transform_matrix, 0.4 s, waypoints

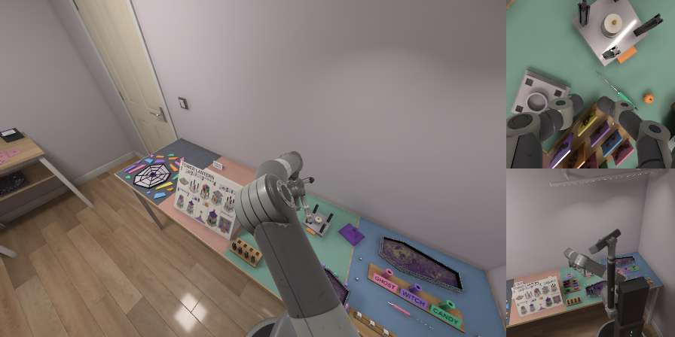R 578 316 147, 10 -21 -97, -76 -65 6, 17, tips 0 -22 176, 30 125 157, 0 19 178, -30 125 157. Base. Head 33 42. Camera 10 203 868, 62 41 -66, 55 -83 0
matrix: 0.642 -0.759 0.104 0.578 -0.733 -0.648 -0.206 0.316 0.224 0.056 -0.973 0.147; gripper: 0.017; thumb: 0.000 -0.022 0.176; index: 0.030 0.125 0.157; middle: 0.000 0.019 0.178; ring: -0.030 0.125 0.157
base: 0.000 0.000 0.000
head: 0.583 0.726

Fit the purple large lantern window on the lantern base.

matrix: 0.148 -0.987 -0.068 0.538 -0.988 -0.144 -0.057 0.426 0.047 0.076 -0.996 0.140; gripper: 0.008; thumb: 0.000 -0.021 0.176; index: 0.030 0.122 0.160; middle: 0.000 0.018 0.178; ring: -0.030 0.123 0.159
